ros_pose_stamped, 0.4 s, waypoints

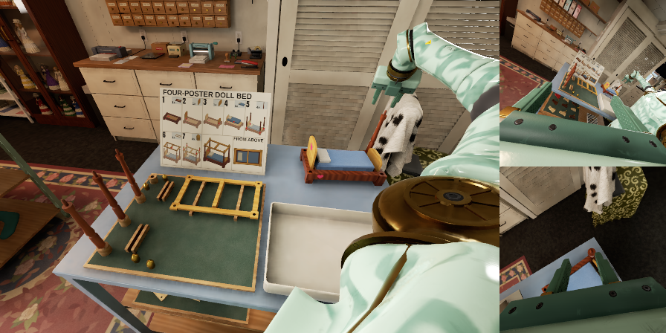R 249 -865 262, 13 -47 -87, -97 -25 0, 45. L 353 404 369, 49 -86 -14, -78 -51 35, 110. Base. Head -48 40. Camera 130 -63 546, 51 -57 -64, -74 -67 0
right_pose: {position: {x: 0.2492, y: -0.8647, z: 0.2622}, orientation: {x: 0.766, y: -0.591, z: 0.201, w: 0.154}}
right_gripper: {position: 0.0455}
left_pose: {position: {x: 0.3528, y: 0.4044, z: 0.3686}, orientation: {x: 0.711, y: -0.252, z: 0.499, w: 0.427}}
left_gripper: {position: 0.1100}
base: {forward: 0.0000, left: 0.0000, turn_left: 0.000}
head: {pan: -0.838, tilt: 0.697}

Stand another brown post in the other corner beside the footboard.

right_pose: {position: {x: 0.3325, y: -0.7423, z: 0.2695}, orientation: {x: 0.820, y: -0.517, z: 0.209, w: 0.129}}
left_pose: {position: {x: 0.3529, y: 0.4045, z: 0.3686}, orientation: {x: 0.711, y: -0.252, z: 0.499, w: 0.427}}
base: {forward: -0.0001, left: -0.0002, turn_left: 0.000}
